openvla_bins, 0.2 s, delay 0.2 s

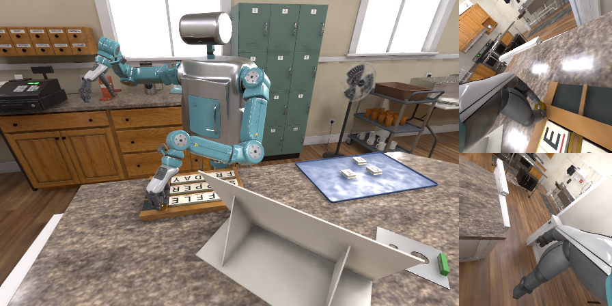R -577 -251 942, 0 88 48, -57 39 -72, 96, tips 15 -12 123, 21 106 124, 4 106 125. L -226 173 704, 1 88 47, 44 -43 79, 8, tips 16 -30 124, 16 -62 125, 7 -45 63. Base. Camera 542, -1 -88 -48

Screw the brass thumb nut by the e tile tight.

128 128 128 128 128 128 255 128 128 128 128 128 128 128 128 128 128 128 128 129 138 133 0 128 128 128 128 128 128 128 128 128 128 128 128
